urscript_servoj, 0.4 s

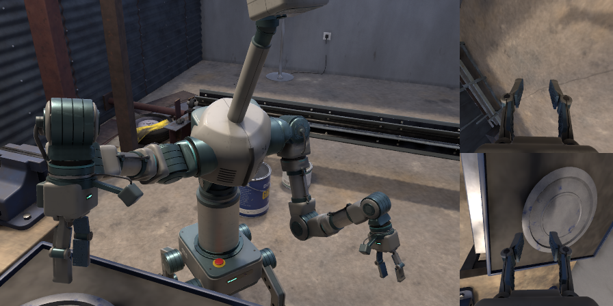R joints 162 54 -99 54 82 -112 120, 576 -574 1041, 26 -22 -94, 75 -57 34, 46. L joints 45 -3 7 120 -4 -111 87, 582 268 595, 45 4 -89, -88 -10 -46, 46. Torso joints 69. Base. Camera 1087 -603 1485, -75 45 -48, 51 86 1
servoj([2.8222, 0.9441, -1.7319, 0.9452, 1.4258, -1.9616, 2.0937]) # right
rq_move(133) # right
servoj([0.7776, -0.0507, 0.1230, 2.0898, -0.0746, -1.9387, 1.5166]) # left
rq_move(132) # left
set_torso([0.069])
set_base([0.000, 0.000, 0.0000])

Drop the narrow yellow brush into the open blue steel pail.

servoj([2.8264, 0.9428, -1.7312, 0.9530, 1.4262, -1.9669, 2.1007]) # right
servoj([0.7762, -0.0495, 0.1284, 2.0920, -0.0697, -1.9385, 1.5144]) # left
set_base([-0.026, 0.012, 0.0465])
